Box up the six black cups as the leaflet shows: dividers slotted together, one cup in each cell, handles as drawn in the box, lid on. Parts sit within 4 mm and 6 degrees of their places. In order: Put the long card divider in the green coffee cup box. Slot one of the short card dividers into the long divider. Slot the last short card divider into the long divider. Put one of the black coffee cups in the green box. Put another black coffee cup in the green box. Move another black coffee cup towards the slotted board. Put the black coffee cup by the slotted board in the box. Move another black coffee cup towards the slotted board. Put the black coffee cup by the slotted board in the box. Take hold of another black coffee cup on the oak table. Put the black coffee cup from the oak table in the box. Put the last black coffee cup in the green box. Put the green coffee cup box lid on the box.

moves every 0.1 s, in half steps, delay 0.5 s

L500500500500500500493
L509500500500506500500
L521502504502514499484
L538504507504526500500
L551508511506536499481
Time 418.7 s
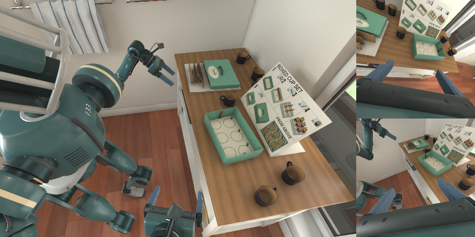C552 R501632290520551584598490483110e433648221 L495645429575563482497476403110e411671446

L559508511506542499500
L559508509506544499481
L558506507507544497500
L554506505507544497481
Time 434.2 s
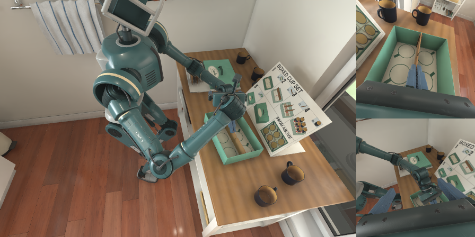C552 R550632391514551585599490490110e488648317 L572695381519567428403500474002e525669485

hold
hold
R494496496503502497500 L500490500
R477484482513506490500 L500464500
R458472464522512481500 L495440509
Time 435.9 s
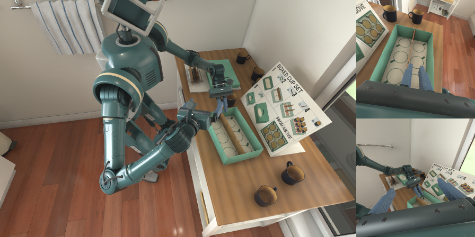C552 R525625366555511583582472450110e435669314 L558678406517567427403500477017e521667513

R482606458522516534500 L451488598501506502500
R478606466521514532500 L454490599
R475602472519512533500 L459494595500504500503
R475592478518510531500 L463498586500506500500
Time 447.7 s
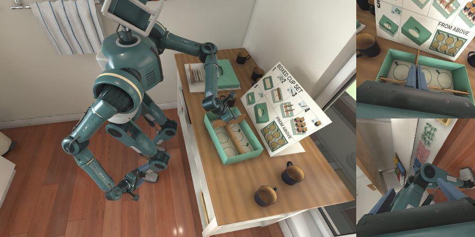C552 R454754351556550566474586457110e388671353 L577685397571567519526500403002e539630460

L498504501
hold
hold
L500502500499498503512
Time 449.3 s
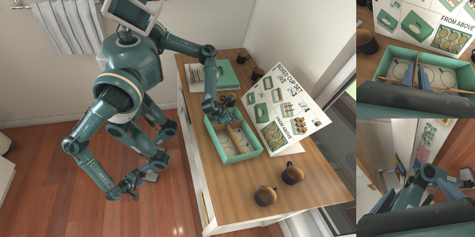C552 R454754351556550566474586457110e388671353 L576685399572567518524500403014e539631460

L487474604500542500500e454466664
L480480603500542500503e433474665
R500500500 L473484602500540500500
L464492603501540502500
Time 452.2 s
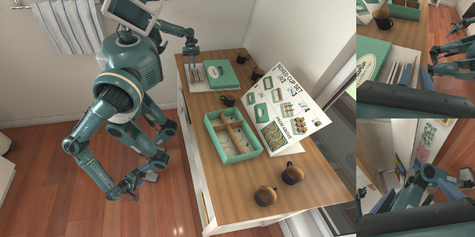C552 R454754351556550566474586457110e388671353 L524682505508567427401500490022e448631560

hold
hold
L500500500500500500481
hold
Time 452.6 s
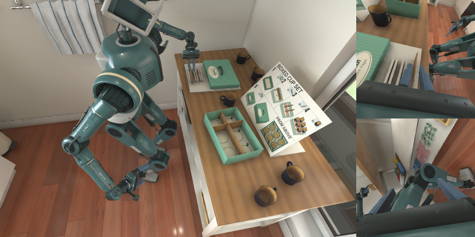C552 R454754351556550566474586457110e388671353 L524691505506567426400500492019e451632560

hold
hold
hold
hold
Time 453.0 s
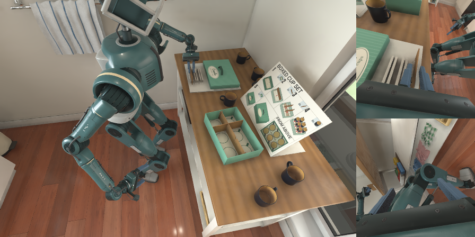C552 R454754351556550566474586457110e388671353 L524693505506567426400500491019e452632561

L500474500
L500446500
L498424501e476500495
L497416499e481502495
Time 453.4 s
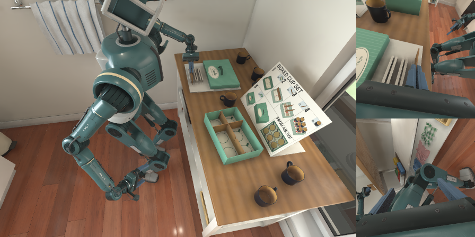C552 R454754351556550566474586457110e388671353 L524693505506567426400500491002e452632561

L500424500500500500500e488502497
L499442498
L499468498
L500490500
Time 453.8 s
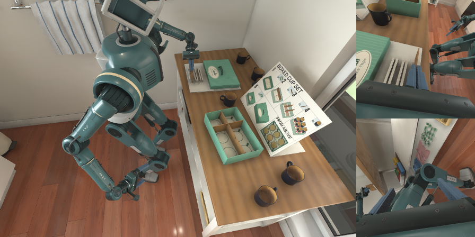C552 R454754351556550566474586457110e388671353 L524688505506567426400500491002e450631560

hold
hold
hold
B500500495
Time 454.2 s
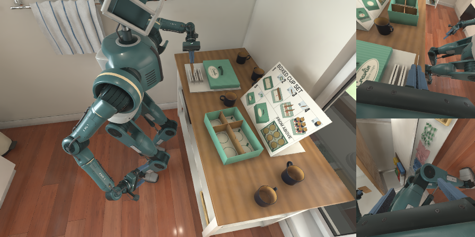C552 R454754351556550566474586457110e388671353 L524672505506567426400500491002e447631560

B499500486
B498501476
B498502466
B497502457
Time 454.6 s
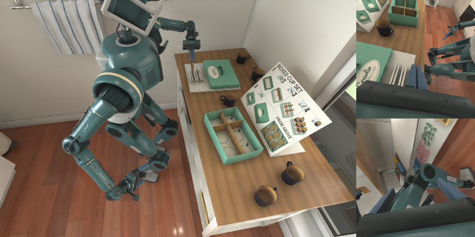C552 R454754351556550566474586457110e388671353 L524671505506567426400500491002e447631560

L500500500 B497502448
B496503440
B496503434
B495503428
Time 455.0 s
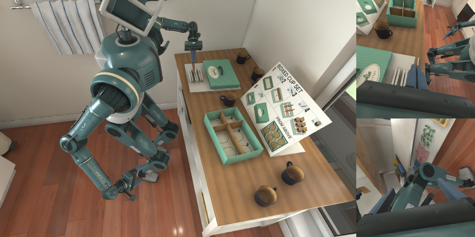C552 R448754351560550563471586459110e383671357 L528671500502567426400500497002e455631560

B495503423
B495504419
B495504417
B495504416
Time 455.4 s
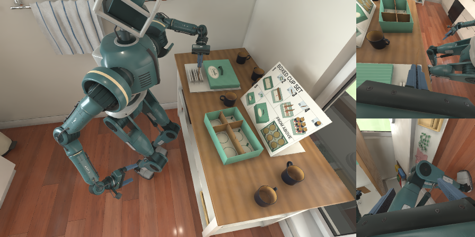C552 R433754353570550552465586464110e370671369 L537671486489567427401500514002e475631557

B494504416
B494504418
B495504421
B496504425
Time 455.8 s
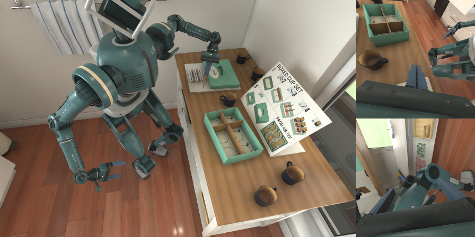C552 R414754359580550534457586473110e356671390 L545671464472567431407500537002e501631548

B496503430
B496503436
B496503444
B497502452
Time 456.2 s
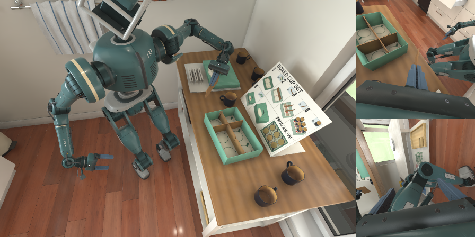C552 R395754370585550514452586484110e346671414 L548671441457567440418500558002e525631533

B497501460
B498501470
B499501480
B500501490
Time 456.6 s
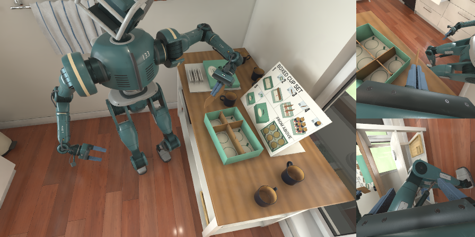C552 R383754381587550498450586493110e343671433 L547671422446567449431500572002e541631517

hold
hold
L511498480500506500500
L522496455500512500500
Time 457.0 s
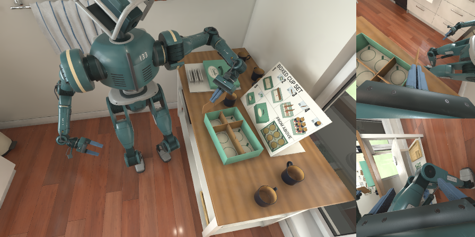C552 R378754388586550490450586498110e343671443 L545671413442567454438500578002e548631508

L532496434500516500500
L538496422500520500500
L542498416500522500500
L543502413499522498500
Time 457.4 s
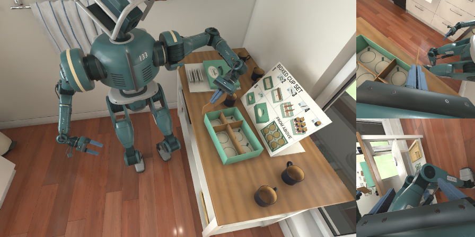C552 R378754388586550489450586498110e343671444 L545671412441567455439500579002e550631506

L543506413499522498500
L542508416498520501500
L540510421500520500500e522466377
L537512429500518500500
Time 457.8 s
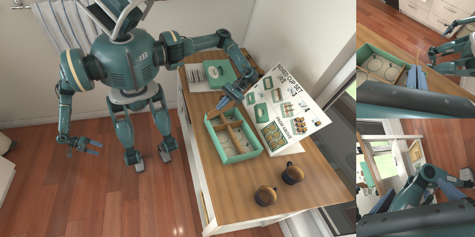C552 R378754388586550489450586498110e343671444 L553670396435567464451499587002e566624486

L530510443499514498500
L519510459497510499500
L511504480
L504502494500502500500
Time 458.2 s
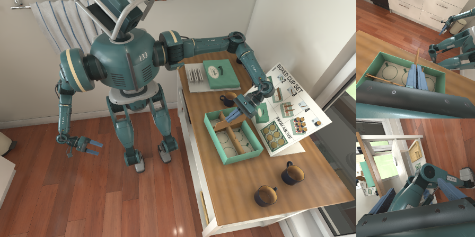C552 R378754388586550489450586498110e343671444 L562672379430567475466499594002e574616460

hold
hold
L501510502
L502520504
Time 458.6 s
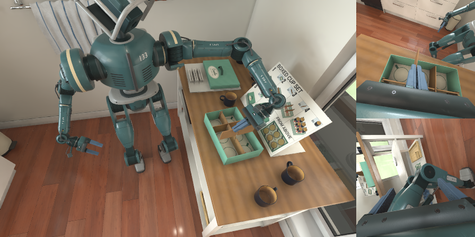C552 R378754388586550489450586498110e343671444 L566673370428567480473501596002e574615445

L501528502
L500530500502500499500
L500540500
L500550500
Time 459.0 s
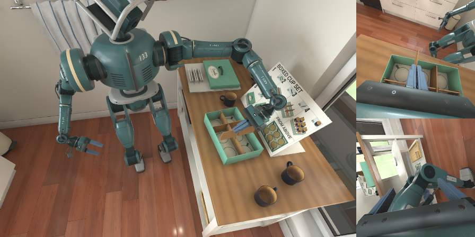C552 R378754388586550489450586498110e343671444 L566674370428567480474500596002e574615445

L500558500
L500558500
L501550497e496512480
L500536500
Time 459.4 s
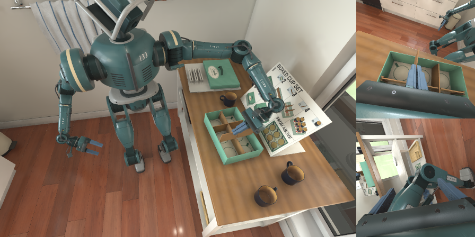C552 R378754388586550489450586498110e343671444 L567681370428567481474500597002e574617443

L500518500
hold
hold
hold
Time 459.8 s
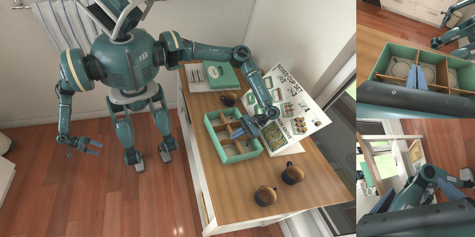C552 R378754388586550489450586498110e343671444 L567692370428567481474499597002e573622439

L501504502500500500512
L501496502
L501468502
L500440504
L502436519502502495500
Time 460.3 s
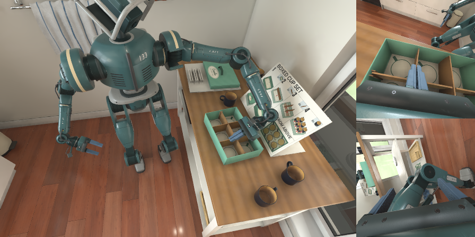C552 R378754388586550489450586498110e343671444 L567694370428567481474500597002e573622438

L505450537504504489516
L506472550504508485500
L508490558504510483524
L509498561503510481500
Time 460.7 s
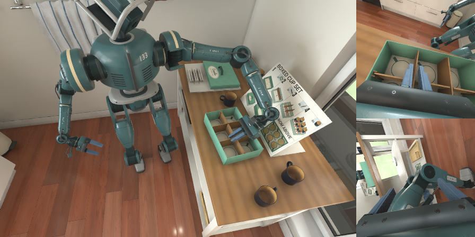C552 R378754388586550489450586498110e343671444 L567688370429567481474500597014e574620441

L510498563503508481523
L510498563505508481500
L510498563505510481523
L511498565503510481500
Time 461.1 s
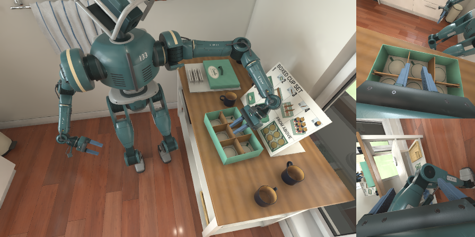C552 R378754388586550489450586498110e343671444 L568681380435574486478500598038e574616452

L510500568504510483524
L511502570503508481500
L512504573502510479517
L515506585502512475500
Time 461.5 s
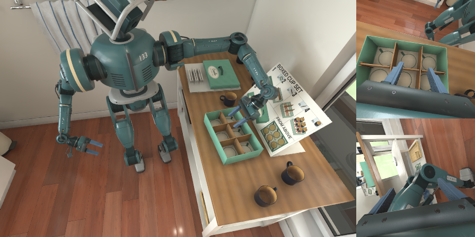C552 R378754388586550489450586498110e343671444 L570681393445583491484500599070e573617465

L517510599502516471500
L520514609502518464500
L520516611501518462500
L521514607499516463500e422532591
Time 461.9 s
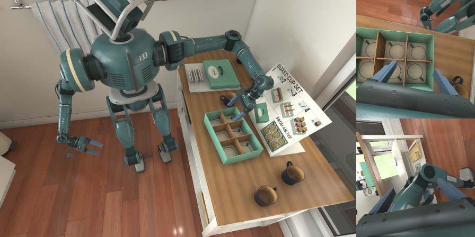C552 R378754388586550489450586498110e343671444 L572681408457590496491500600103e569622479

L517514599499516468500e418528582
L514512577498512475500e432518558
L511510554499508483500e450508540
L506504528500504491500
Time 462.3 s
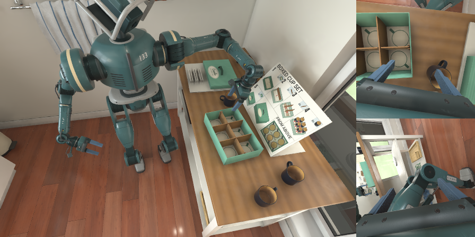C552 R378754388586550489450586498110e343671444 L576684430480598500503500600104e558628498

hold
hold
L500502500500500500500
hold
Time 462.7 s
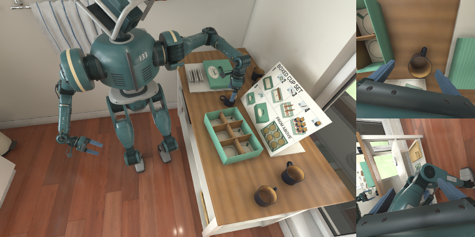C552 R378754388586550489450586498110e343671444 L579686445497600500511501599104e545632510

hold
hold
hold
hold
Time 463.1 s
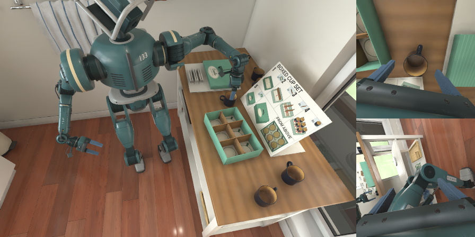C552 R378754388586550489450586498110e343671444 L579686448500600500512500599104e542632513

L501500497
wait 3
L501518502500502500500
L502536505500504500492
L502542505
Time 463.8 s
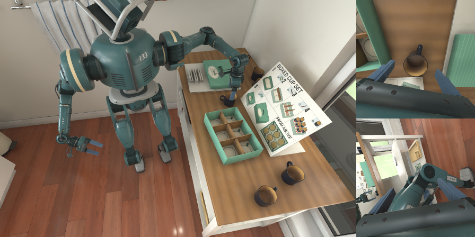C552 R378754388586550489450586498110e343671444 L580686447500600500512500599104e542632513

L501536502500502500493e498506501
L500530500e499510498
L500522500
L500512500
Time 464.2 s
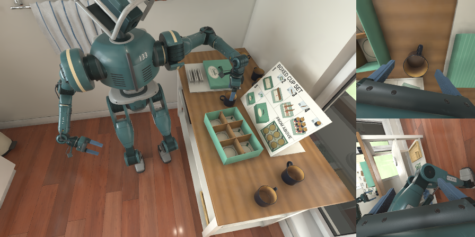C552 R378754388586550489450586498110e343671444 L580690448500600500514500599099e542632513

hold
hold
L500500500500500500468
hold
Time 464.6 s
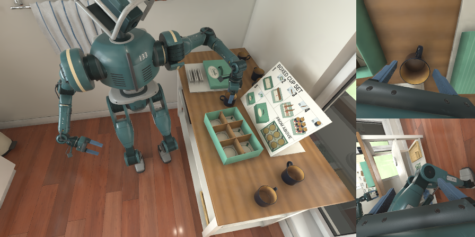C552 R378754388586550489450586498110e343671444 L580697448500600500515500599092e542633512

hold
hold
hold
hold
hold
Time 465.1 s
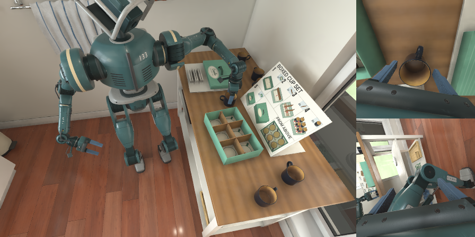C552 R378754388586550489450586498110e343671444 L580697448500600500515500599083e542633512

hold
L500472500
L500440500
L498410496e501494502
L495398489500496500500e510498493
L489408465500482500500e532482477
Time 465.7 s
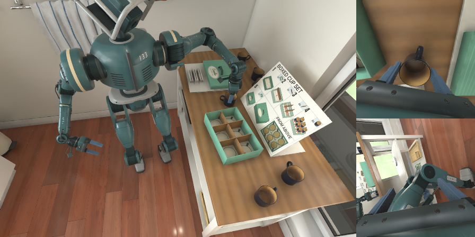C552 R378754388586550489450586498110e343671444 L580697448500600500515500599074e542633512

L483430437500468500500e551466462
L475458413500456500500e563472449
L468480398500450500500
L468492392500448500500
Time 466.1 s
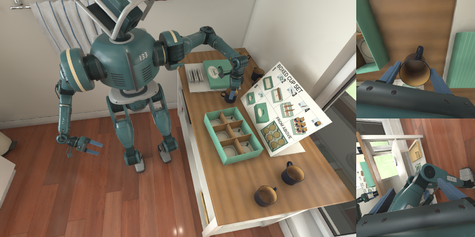C552 R378754388586550489450586498110e343671444 L580684448500600500514500599074e542632512

L468498392498450501500
L469502395498448501500
L468506398498446501500
L468508396500444500500
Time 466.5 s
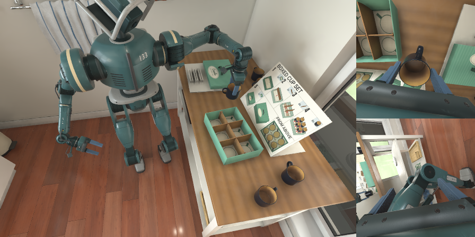C552 R378754388586550489450586498110e343671444 L576671434500600500489500599074e555626502

L469510395500442500500
L470512397498444501500
L472514407498450501500
L479512426500462500500
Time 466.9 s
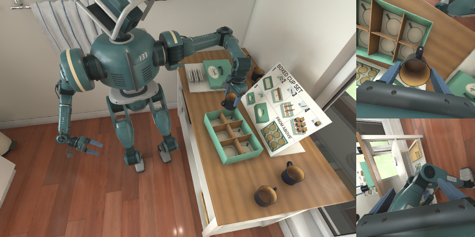C552 R378754388586550489450586498110e343671444 L569671411500600500454500589074e567621483

L486508447499472498500e505490446
L493502475499484498500e501490473
L499498492
hold
